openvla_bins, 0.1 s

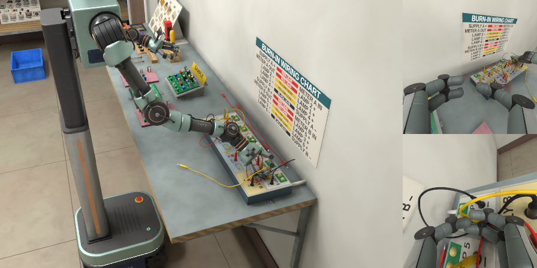R 279 158 1686, 71 71 0, -71 70 -5, 0, tips 0 -7 129, 12 7 130, -12 -3 128. L -119 -388 2020, 91 41 -1, -27 57 -78, 18, tips 0 18 130, 12 -17 130, -12 -17 130. Base. Camera 1197, 0 -81 -59

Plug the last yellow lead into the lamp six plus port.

128 128 128 128 128 128 0 128 128 128 128 128 128 128 128 128 128 128 128 128 128 128 37 128 128 128 128 128 128 128 128 128 128 128 128
